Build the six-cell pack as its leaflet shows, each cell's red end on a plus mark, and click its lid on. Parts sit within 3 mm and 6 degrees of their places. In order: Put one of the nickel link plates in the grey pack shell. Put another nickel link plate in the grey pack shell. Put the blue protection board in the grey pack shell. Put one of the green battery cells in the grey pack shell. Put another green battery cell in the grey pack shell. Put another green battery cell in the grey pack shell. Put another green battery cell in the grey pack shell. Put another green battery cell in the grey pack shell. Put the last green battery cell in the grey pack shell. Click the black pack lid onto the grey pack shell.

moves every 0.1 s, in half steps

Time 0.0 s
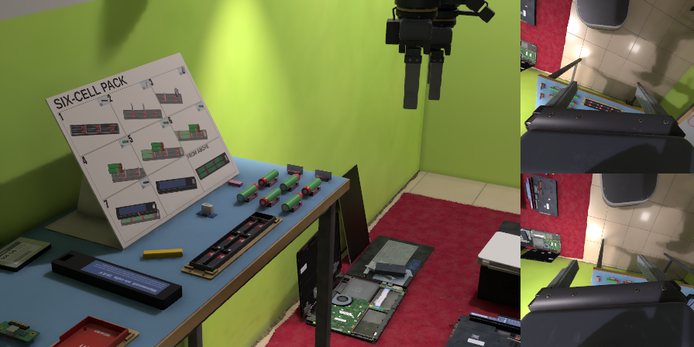C522 R586605616500600500481500402110e660522627 L562589550500600500481500402110e618522496

R503498499 L503498499
B502501496
B508502486
B516504473
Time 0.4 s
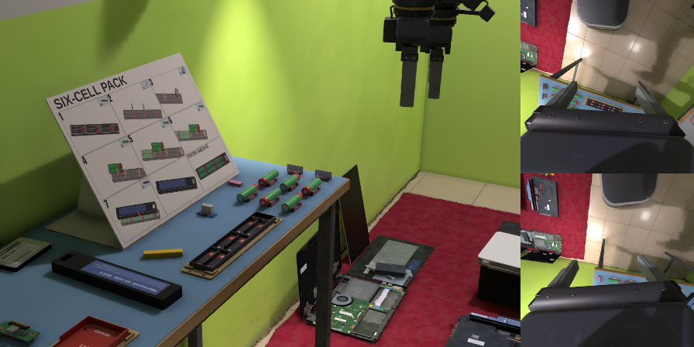C522 R587604617500600500479500402110e660522627 L561589552500600500480500402110e616522497

B524506460
B531508448
B538509437
B542509429
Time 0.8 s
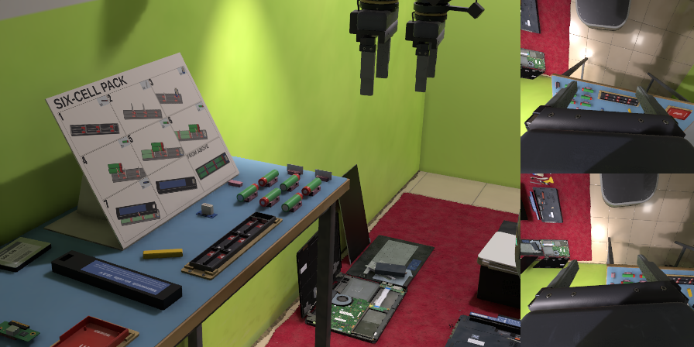C522 R585605631500600500463500407110e659522628 L548589571500600500463500407110e596522505

B544509426
B545510425
B544510425
B542510428
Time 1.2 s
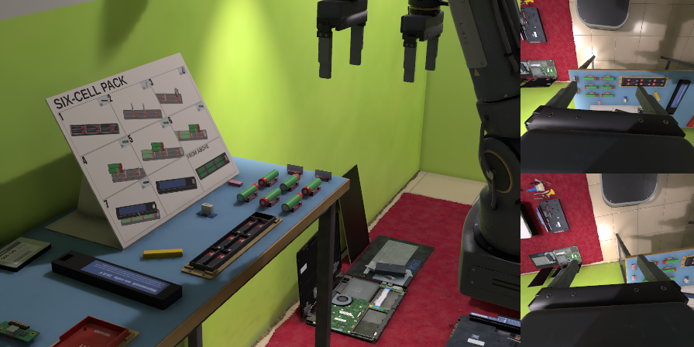C522 R586605649500600500443500418110e658522629 L537589598500600500444500417110e570522524

B539509435
B533508445
B525506457
B518504469
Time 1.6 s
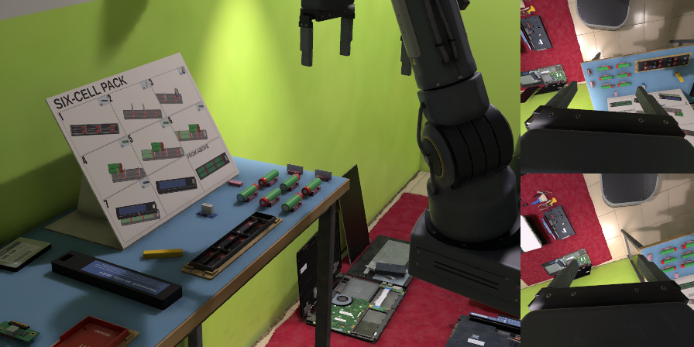C522 R590605661500600500431500427110e658522630 L533589618500600500432500427110e553522541

R503498497 B510502483
hold
hold
hold
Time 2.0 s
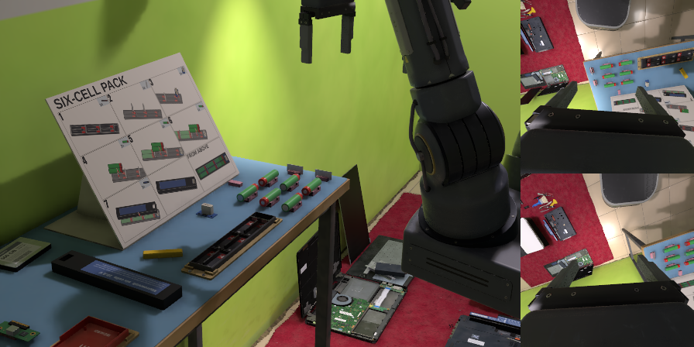C522 R590605662500600500430500428110e658522631 L533589620500600500430500428110e550522544

hold
hold
hold
hold
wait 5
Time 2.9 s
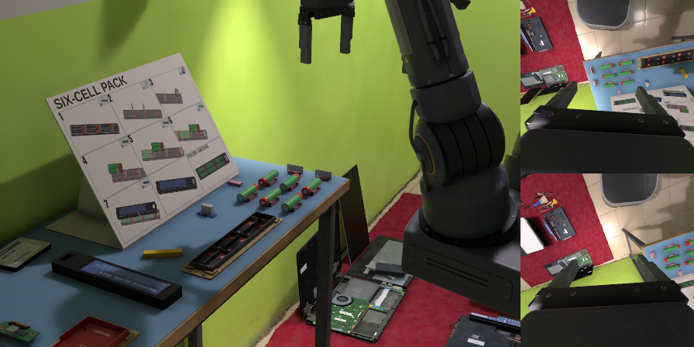C522 R590605662500600500430500428110e658522631 L533589620500600500430500428110e550522544

L500514504500498500460
L502534511500496500460
L504558518500492500460
L504574525500490500500
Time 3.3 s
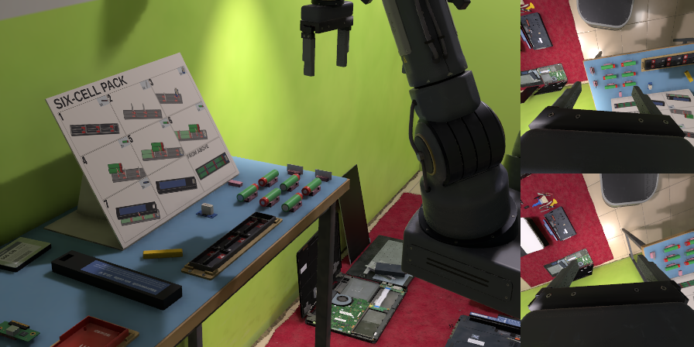C522 R590605662500600500430500428110e658522631 L534598624500600499433500425088e550523548

L506588530500490500460
L505594532502490501460
L504598534502490501460
L504600534502490501460
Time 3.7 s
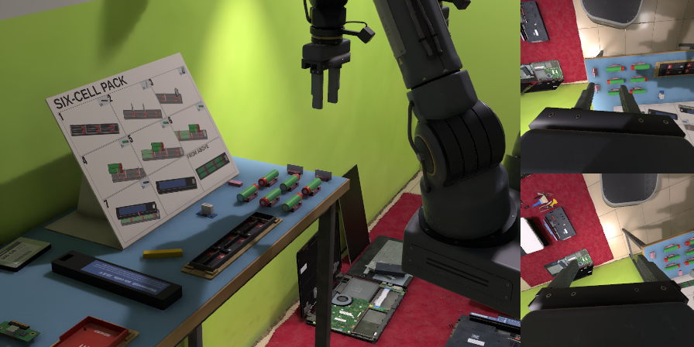C522 R590605662500600500430500428110e658522631 L534619631500600499439500421039e548527559

L506600534502490501500
L506596534502490501500
L504594534500488500500
L503588531500488500500
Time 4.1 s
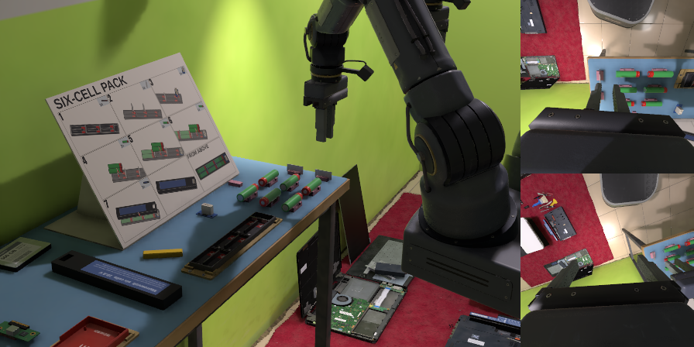C522 R590605662500600500430500428110e658522631 L535640639500600499446499416021e546536573

L504576525502490501500
L505562521502490501500
L503544514502492501500
L502532507
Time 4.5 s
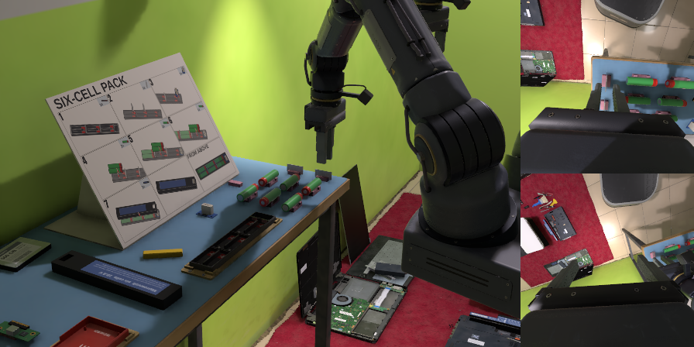C522 R590605662500600500430500428110e658522631 L536652643500600500451500413021e546543583

L501518503502498501500
L500512500
hold
L499502497
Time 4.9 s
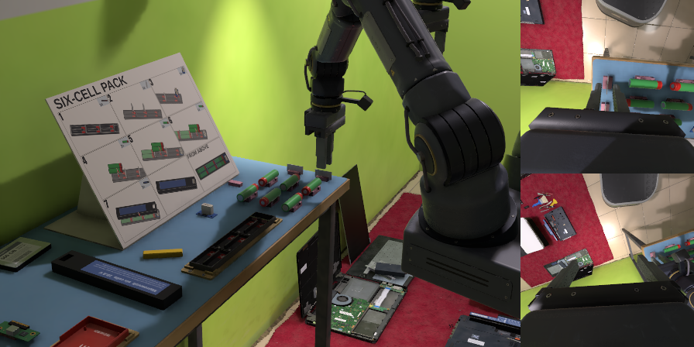C522 R590605662500600500430500428110e658522631 L536655643500600500452500412021e546545585

L501500498
hold
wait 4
L500498496
hold
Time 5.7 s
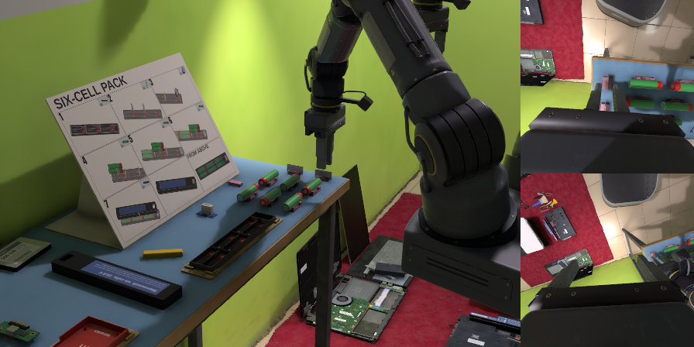C522 R590605662500600500430500428110e658522631 L536655643500600500452500412021e546545585

hold
hold
L501506498
L501516498
L500520496
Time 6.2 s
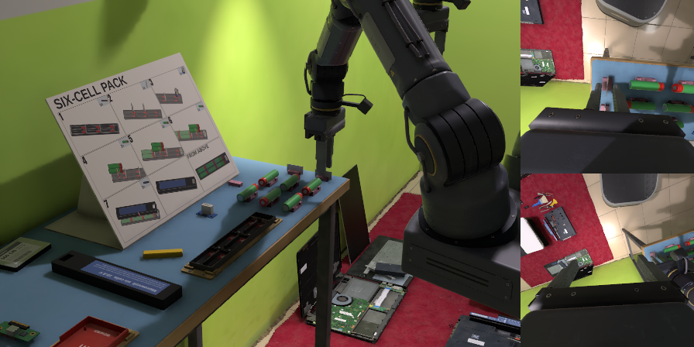C522 R590605662500600500430500428110e658522631 L536657643500600500452500412021e546546585

L500516496
L499510497
L501504498
L501502498
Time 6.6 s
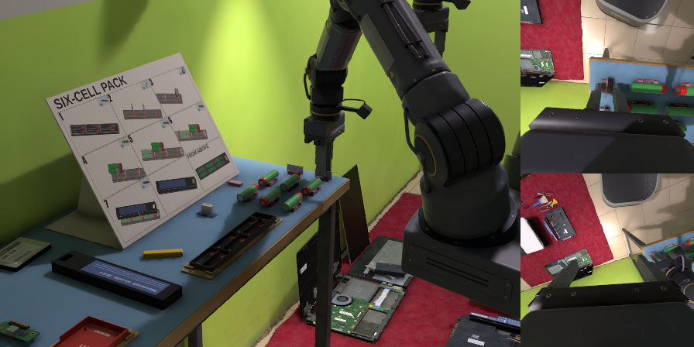C522 R590605662500600500430500428110e658522631 L536659643500600500452500412021e545547586

L501500498501500498480
hold
L501498498500500500500
L501498498
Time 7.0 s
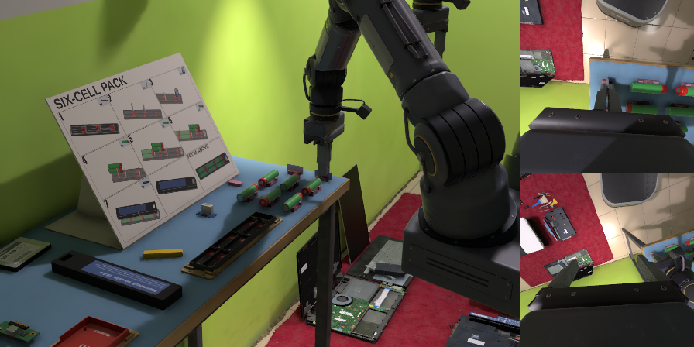C522 R590605662500600500430500428110e658522631 L536659643500600500452500412001e545547586

hold
hold
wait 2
L500482496
L496466492
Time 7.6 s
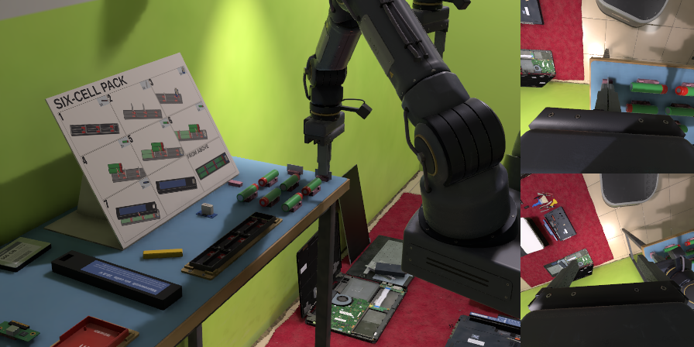C522 R590605662500600500430500428110e658522631 L536659643500600500452500412001e545547586

L485456471
L474460450
L459470427
L452488416
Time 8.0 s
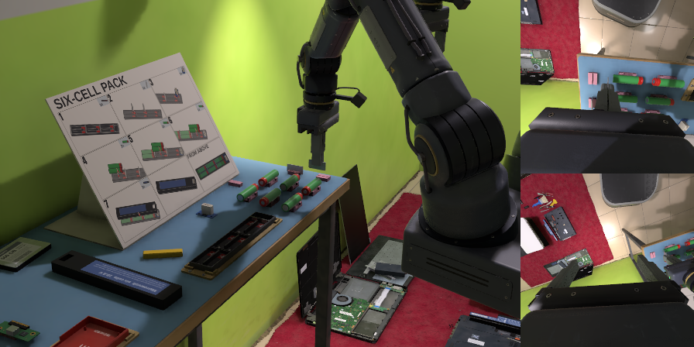C522 R590605662500600500430500428110e658522631 L531651634500600500452500412001e543540577

L447496408
L451498409
L451498409
L449498408
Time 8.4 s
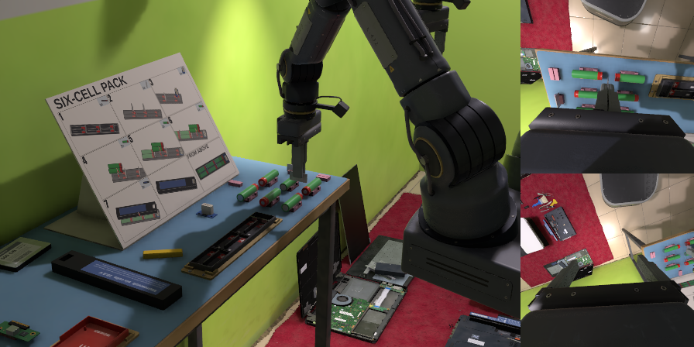C522 R590605662500600500430500428110e658522631 L521650617500600500452500412001e538535564

L450500406
L450500406
L449498408
L449498408
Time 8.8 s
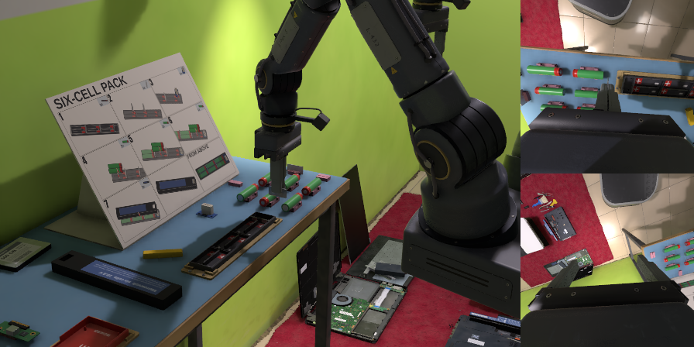C522 R590605662500600500430500428110e658522631 L509650597500600500452500412001e533532551

L450498411
L450500411
L451500409
L451498409
